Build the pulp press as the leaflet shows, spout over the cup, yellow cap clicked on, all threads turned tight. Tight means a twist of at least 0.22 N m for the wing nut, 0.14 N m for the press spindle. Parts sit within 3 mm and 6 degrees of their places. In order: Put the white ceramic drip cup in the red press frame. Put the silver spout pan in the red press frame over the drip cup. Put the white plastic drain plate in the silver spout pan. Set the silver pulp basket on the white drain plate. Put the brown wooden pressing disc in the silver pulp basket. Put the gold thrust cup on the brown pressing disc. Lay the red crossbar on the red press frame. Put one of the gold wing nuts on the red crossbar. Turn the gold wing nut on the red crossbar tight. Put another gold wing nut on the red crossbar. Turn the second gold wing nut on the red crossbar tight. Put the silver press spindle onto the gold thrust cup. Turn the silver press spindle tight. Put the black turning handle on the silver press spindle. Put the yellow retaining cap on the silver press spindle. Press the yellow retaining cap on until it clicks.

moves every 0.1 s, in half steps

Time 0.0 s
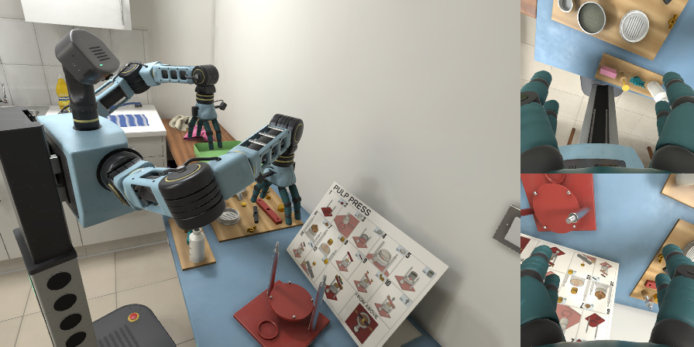C526 R520606419500600500430500571111t519434631i519566631m481566631r481434631e476564358 L459592499500600500570500429112t519566631i519434631m481434631r481566631e389550530

R497498499 L496500500
B503503501
B512511504
L497500504 B525521508
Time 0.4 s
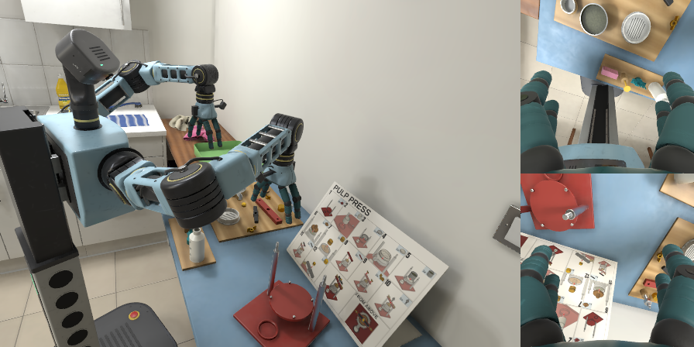C526 R521606422500600501429499571111t519434631i519566631m481566631r481434631e477564361 L458592502500600501571500429112t519566631i519434631m481434631r481566631e389550532

B535530512
B542536515
B544539515
B543537514
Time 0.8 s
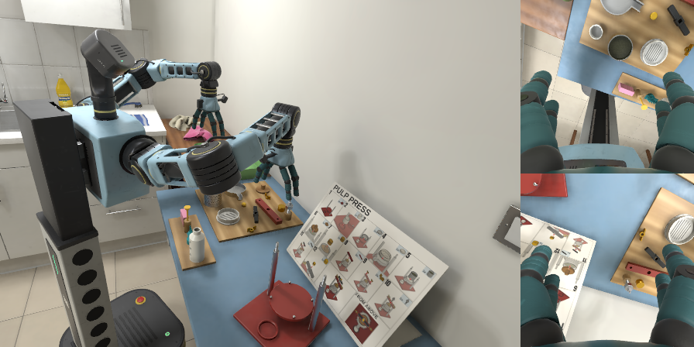C526 R523606449500600500427500568111t519434631i519566631m481566631r481434631e481564386 L458593527500600499573500432112t519566631i519434631m481434631r481566631e387550554

B536532512
R496498491 B527523510
B515513505
hold
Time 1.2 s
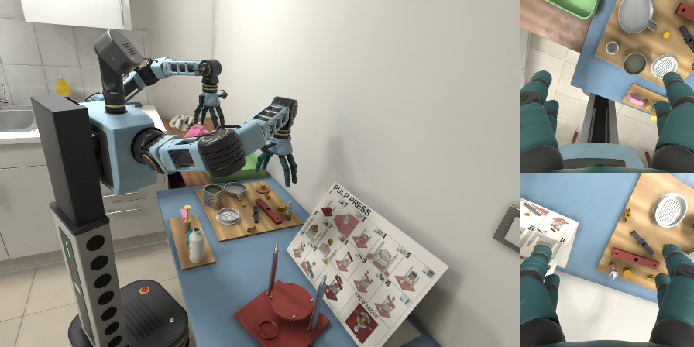C526 R523606469500600500425500566111t519434631i519566631m481566631r481434631e483564403 L456592544500600499575499434112t519566631i519434631m481434631r481566631e385550569

hold
hold
hold
hold
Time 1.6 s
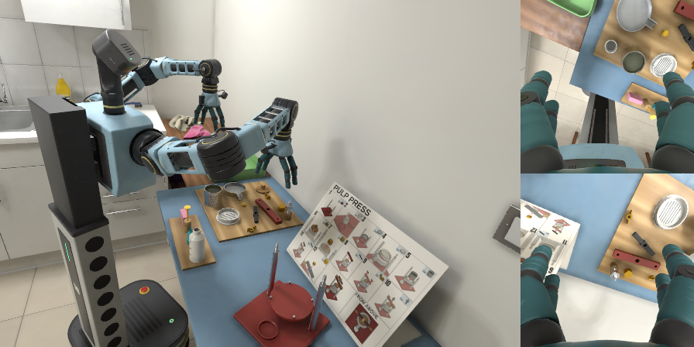C526 R523607467500600500425500566111t519434631i519566631m481566631r481434631e483564404 L456592542500600500575500434112t519566631i519434631m481434631r481566631e385550569

hold
L496498500
hold
hold
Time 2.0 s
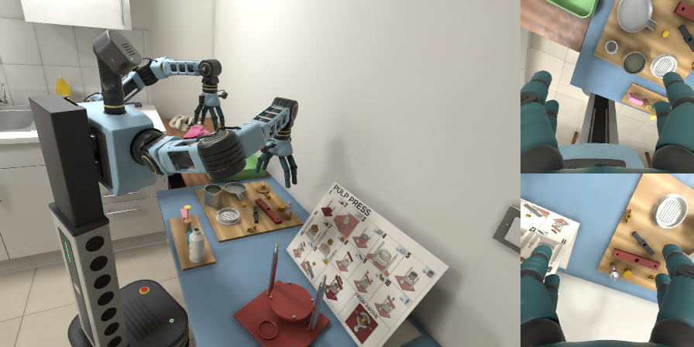C526 R523606468500600500425500566111t519434631i519566631m481566631r481434631e483564404 L456592543500600500575500434112t519566631i519434631m481434631r481566631e385550569

hold
hold
R496522502 L495500507
R496548500 L491498513
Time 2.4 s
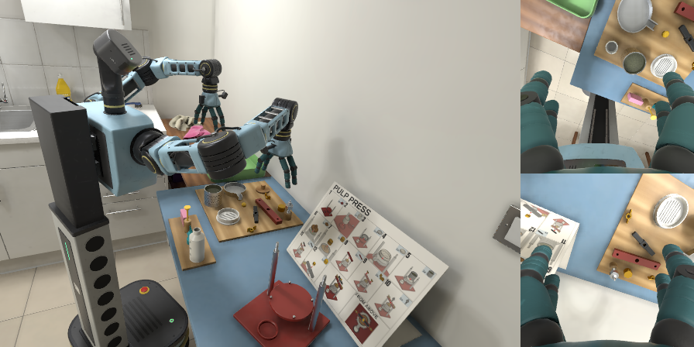C526 R523608468500600500425500566111t519434631i519566631m481566631r481434631e484564404 L456592543500600500575500434112t519566631i519434631m481434631r481566631e385550569

R496576497 L487498527
R496592497 L481498543
R497590499 L473500563
R496580500 L468500579
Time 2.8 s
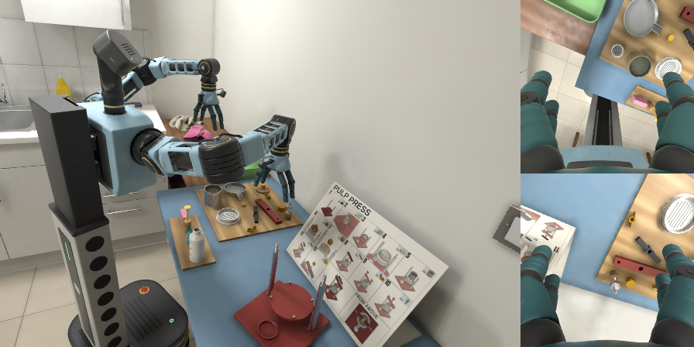C526 R523621468500600500425500566111t519434631i519566631m481566631r481434631e484567402 L454592550500600500575500434112t519566631i519434631m481434631r481566631e382550572

R496554500 L462500595
L459500606
L454500614
L451498621
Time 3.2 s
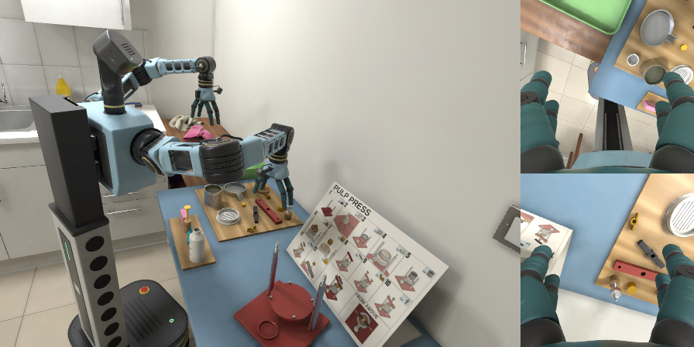C526 R523627468500600500425500566111t519434631i519566631m481566631r481434631e484568402 L448592566500600499575499434112t519566631i519434631m481434631r481566631e374553579

L451498625
L451498625e453514528
L453500624e460512522
L453500620
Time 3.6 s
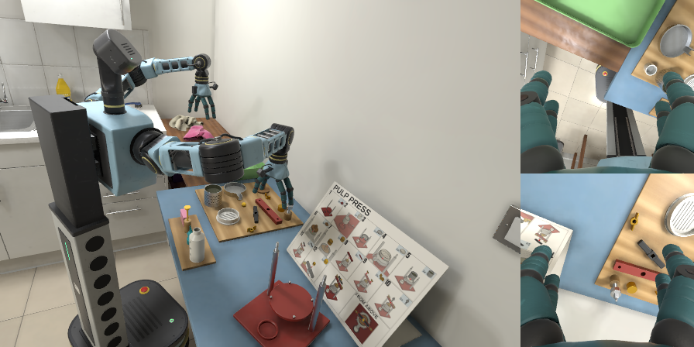C526 R523627468500600500425500566111t519434631i519566631m481566631r481434631e484567402 L441592583500600499575499434112t519566631i519434631m481434631r481566631e367555583

L455500612
L459500601
L464500585
L470498571
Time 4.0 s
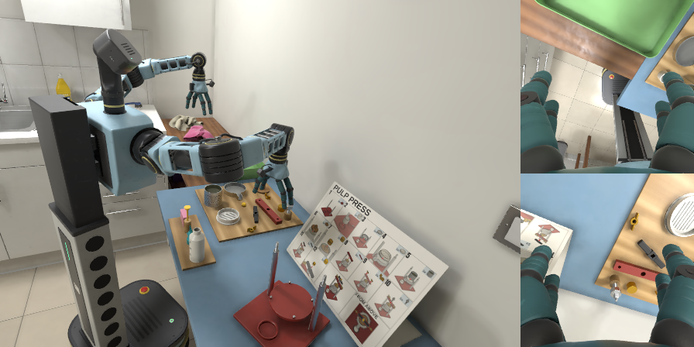C526 R523627468500600500425500566111t519434631i519566631m481566631r481434631e484567402 L435592601500600499575499434112t519566631i519434631m481434631r481566631e362558586

L479498551
L484498535
L490500521
hold
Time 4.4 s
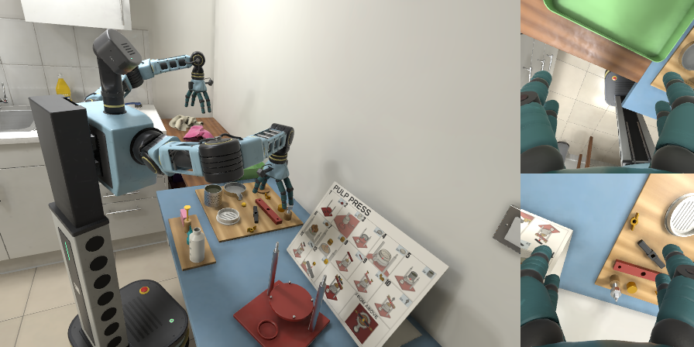C526 R523627468500600500425500566111t519434631i519566631m481566631r481434631e484567402 L433592607500600500575500434112t519566631i519434631m481434631r481566631e362558586

hold
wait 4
R495498498 L495498498
hold
hold
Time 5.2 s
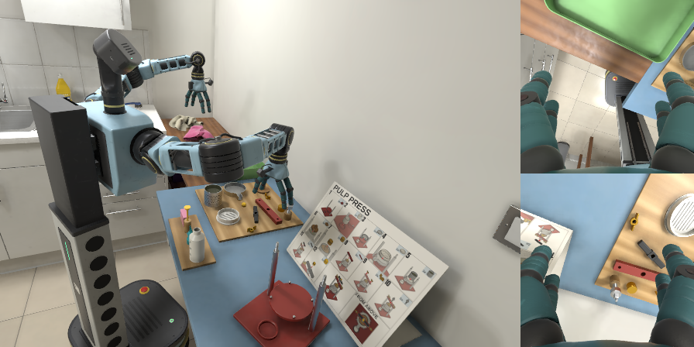C526 R523627468500600500425500566111t519434631i519566631m481566631r481434631e483567402 L432592607500600500575500434112t519566631i519434631m481434631r481566631e361558586

L495498498
hold
hold
hold
Re506520499
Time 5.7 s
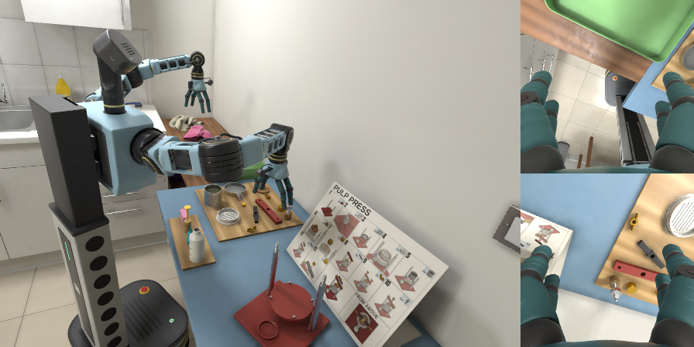C526 R523627468500600500425500566111t519434631i519566631m481566631r481434631e483567402 L432592607500600500575500434112t519566631i519434631m481434631r481566631e361558587

Re511544495
Re514562493
R497498499e515566495
Re514562497
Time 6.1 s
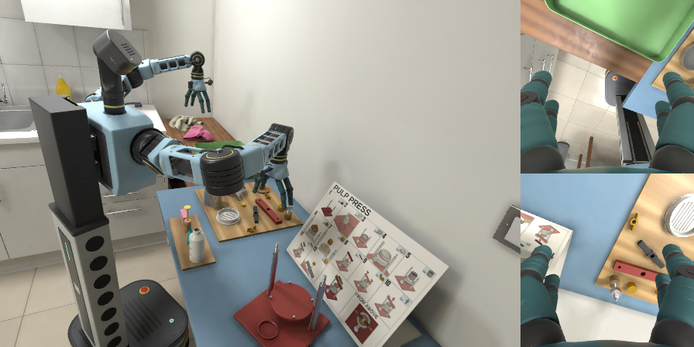C526 R523627468500600501425500566111t519434631i519566631m481566631r481434631e485574401 L432592607500600500575500434112t519566631i519434631m481434631r481566631e361559586

Re514554502
Re513544504
Re513540504
hold
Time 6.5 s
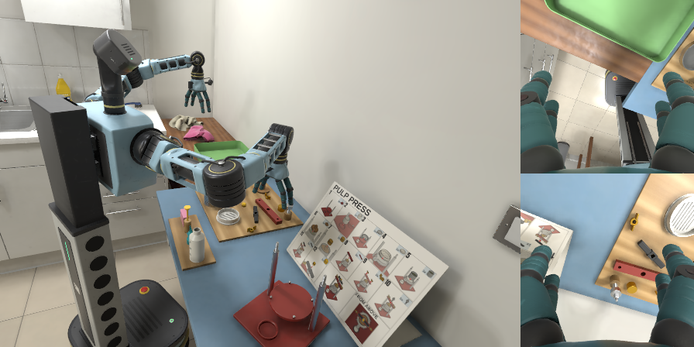C526 R523627468500600500425500566111t519434631i519566631m481566631r481434631e486581401 L432592607500600500575500434112t519566631i519434631m481434631r481566631e361559586

Re509528504
hold
Re507524505 Le504504500
R495496503t500506500i500494500m500494500r500506500
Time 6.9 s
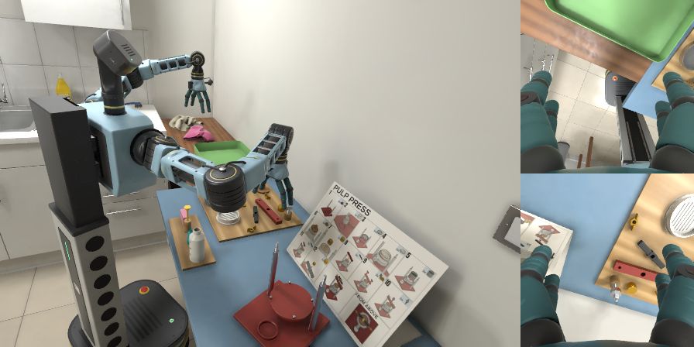C526 R523627468500600500425500566111t519434631i519566631m481566631r481434631e487585401 L432592607500600500575500434112t519566631i519434631m481434631r481566631e361559586

R482484518500496500500t500512500i500488500m500488500r500512500
R462474539500492500500t500511500i500489500m500489500r500511500
R430476575500486500500t500511500i500489500m500489500r500511500
R404486608500480500500t500511500i500489500m500489500r500511500
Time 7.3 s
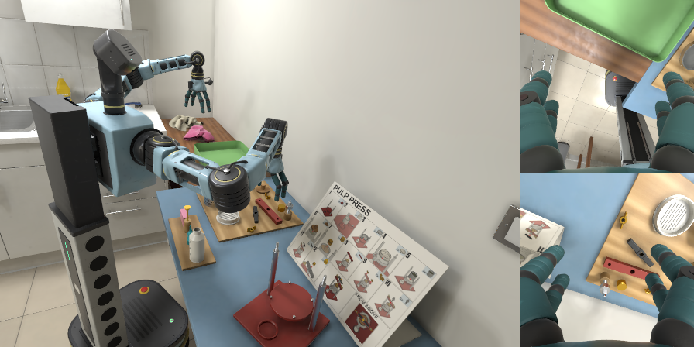C526 R517624474500600500422500563087t519449631i519552632m481552632r481448632e489586404 L432592607500600500575500434112t519566631i519434631m481434631r481566631e361559586

R384504630500472500500t500511500i500489500m500489500r500511500e558496585 Le503500501
R374518641500466500500t500510500i500490500m500490500r500511500
R370528643500462500500t500504500i500497500m500497500r500503500
R370536643501458502500t500503500i500496500m500496500r500504500
